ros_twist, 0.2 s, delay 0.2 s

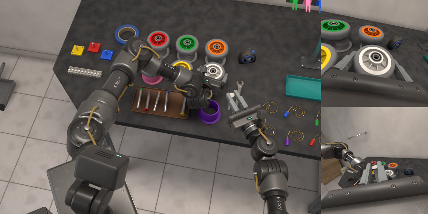R 559 276 1113, 0 100 0, 100 0 0, 17. L 626 522 874, 64 64 -42, 71 -71 0, 99. Camera 137 -264 2235, 15 46 -87, 92 -38 -5

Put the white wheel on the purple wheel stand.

right_twist: {linear: {x: 0.000, y: 0.000, z: 0.000}, angular: {x: 0.00, y: 0.00, z: 0.00}}
right_gripper: {position: 0.000}
left_twist: {linear: {x: -0.008, y: -0.069, z: 0.073}, angular: {x: 0.00, y: 0.01, z: -0.48}}
left_gripper: {position: 0.089}
